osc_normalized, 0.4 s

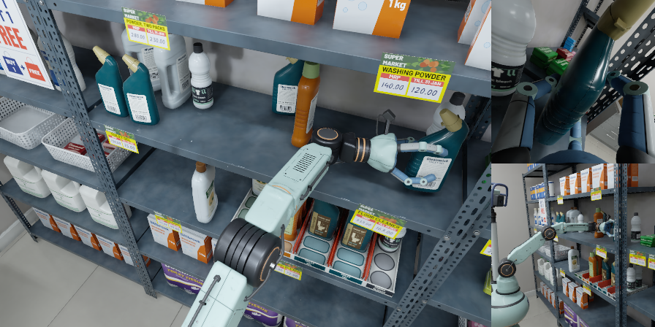R 707 -346 501, 26 -97 -1, -97 -26 1, 65, tips 0 -29 150, 38 26 146, -36 29 147. Base. Camera -38 -195 1071, 66 30 -69, 41 -91 0

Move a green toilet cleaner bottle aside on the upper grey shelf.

[-0.039, 0.259, 0.005, -0.003, 0.000, 0.324, 0.30, 0.000, 0.000, 0.000, 0.004, 0.008, 0.004, 0.002, 0.010, 0.000, 0.000, 0.000, 0.000]
